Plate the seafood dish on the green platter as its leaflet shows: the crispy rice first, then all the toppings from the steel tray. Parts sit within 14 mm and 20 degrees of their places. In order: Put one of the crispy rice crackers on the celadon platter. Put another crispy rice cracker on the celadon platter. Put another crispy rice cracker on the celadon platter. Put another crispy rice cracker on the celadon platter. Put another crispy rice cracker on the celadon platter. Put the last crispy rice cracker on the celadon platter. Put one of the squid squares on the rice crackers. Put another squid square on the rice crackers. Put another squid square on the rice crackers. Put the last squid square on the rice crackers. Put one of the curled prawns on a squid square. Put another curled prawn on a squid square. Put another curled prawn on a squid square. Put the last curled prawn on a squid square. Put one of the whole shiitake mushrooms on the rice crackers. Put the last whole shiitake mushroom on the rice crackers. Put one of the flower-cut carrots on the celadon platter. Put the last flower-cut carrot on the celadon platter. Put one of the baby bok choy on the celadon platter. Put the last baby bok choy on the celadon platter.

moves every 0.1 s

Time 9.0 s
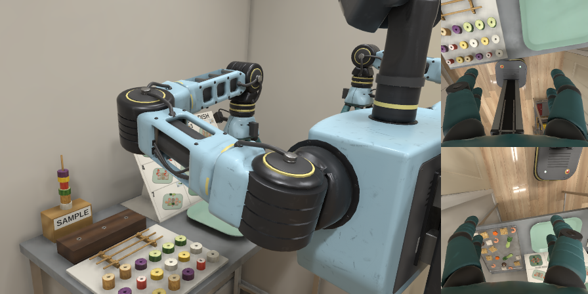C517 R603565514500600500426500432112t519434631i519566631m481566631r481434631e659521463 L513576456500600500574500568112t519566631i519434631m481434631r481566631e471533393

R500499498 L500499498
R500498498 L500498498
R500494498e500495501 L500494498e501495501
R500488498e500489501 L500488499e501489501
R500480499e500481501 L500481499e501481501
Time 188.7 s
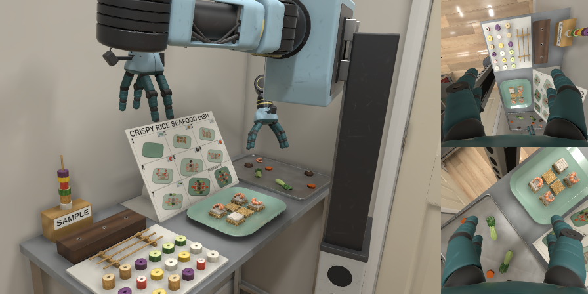C517 R545593562509591459403499475112t519434631i519566631m481566631r481434631e613520574 L459540447500600500430500571112t519566631i519434631m481434631r481566631e472492372

R552483566501463499500
R549485560501465498500
R543487553501468498500e503490502
R533490541501475498500e502498499
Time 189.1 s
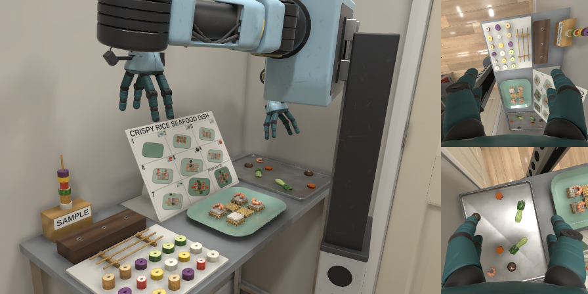C517 R563587587526591468425498434112t519434631i519566631m481566631r481434631e616517573 L459540447500600500430500571112t519566631i519434631m481434631r481566631e472492372

R524492530501483498500e501501498
R514495516501491498500
R508498507
hold
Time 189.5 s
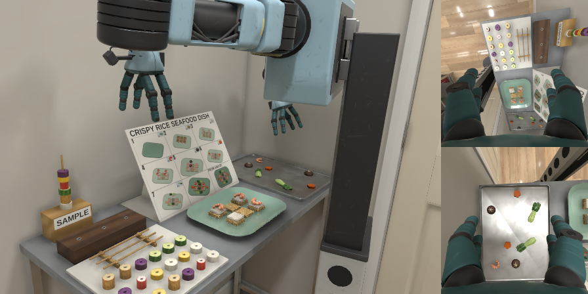C517 R569585595532591472436499423112t519434631i519566631m481566631r481434631e616517573 L459540447500600500430500571112t519566631i519434631m481434631r481566631e472492372

hold
hold
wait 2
R501499498
R500499497
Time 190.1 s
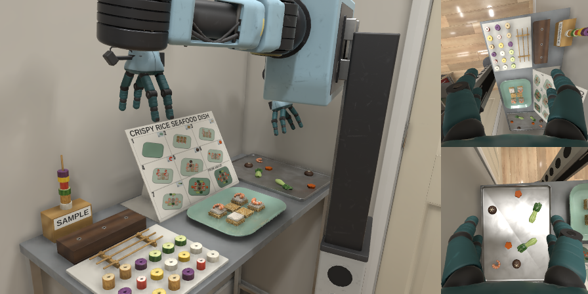C517 R569585595533591473436500423112t519434631i519566631m481566631r481434631e616517573 L459540447500600500430500571112t519566631i519434631m481434631r481566631e472492372

hold
hold
hold
hold
R499504504500499501500t500512500i500488500m500488500r500512500
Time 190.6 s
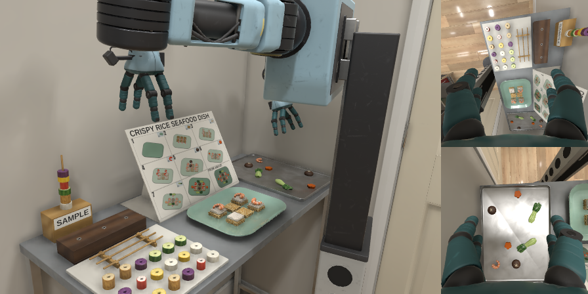C517 R569585595533591473436500423112t519435631i519565631m481565631r481434631e616517573 L459540447500600500430500571112t519566631i519434631m481434631r481566631e472492372

R498508510500498501500
R496512515500497500500t500510499i500489499m500489499r500511499
R495513517500496500500t500510499i500490499m500490499r500510499
R494514517500494500500t500511500i500489500m500489500r500511500
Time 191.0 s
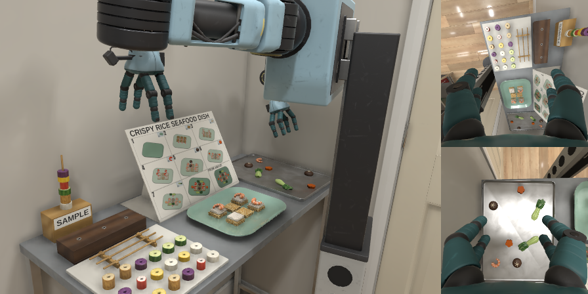C517 R567589599533590473439499421084t519451631i519550631m481550631r481449631e612516577 L459540447500600500430500571112t519566631i519434631m481434631r481566631e472492372

R494514517501492501500t500512500i500488500m500488500r500512500
R494514517501490501500t500512500i500488500m500488500r500512500
R495514517501489501500t500512500i500488500m500488500r500511500
R495513518501489500500t500512500i500488500m500488500r500512500
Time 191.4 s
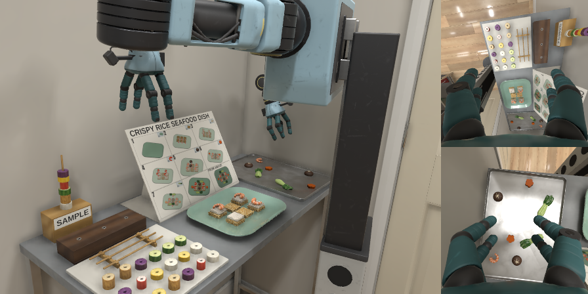C517 R565594605536591477447499415058t519464631i519538631m481538631r481461631e607514582 L459540447500600500430500571112t519566631i519434631m481434631r481566631e472492372

R494513518501489500500t500512500i500488500m500488500r500512500
R494513518501489501500t500512500i500488500m500488500r500512500
R494514518501488501500t500510500i500488500m500488500r500512500
R495514518501488501500t500505500i500495500m500495500r500506500
